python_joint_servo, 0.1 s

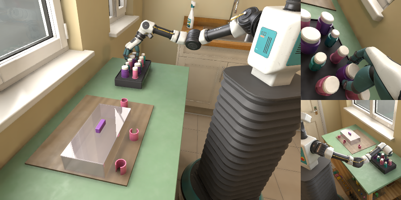R joints 37 48 61 59 -74 -34, 524 -581 93, 0 0 -100, 98 20 0, 39, tips 16 18 124, 24 72 125, 6 73 125, -10 43 56, -22 42 51. Torso joints 378. Base. Camera 765 675 616, -24 -80 -55, -96 26 5
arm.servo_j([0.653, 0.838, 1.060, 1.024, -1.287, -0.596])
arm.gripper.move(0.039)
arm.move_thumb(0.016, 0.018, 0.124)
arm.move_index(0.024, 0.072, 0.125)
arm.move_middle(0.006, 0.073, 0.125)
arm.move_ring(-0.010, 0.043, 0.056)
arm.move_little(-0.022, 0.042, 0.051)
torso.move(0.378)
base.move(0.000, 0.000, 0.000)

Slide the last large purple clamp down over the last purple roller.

arm.servo_j([0.655, 0.838, 1.057, 1.029, -1.292, -0.605])
arm.gripper.move(0.024)
arm.move_thumb(0.016, 0.024, 0.123)
arm.move_index(0.024, 0.069, 0.124)
arm.move_middle(0.006, 0.070, 0.124)
arm.move_ring(-0.010, 0.043, 0.055)
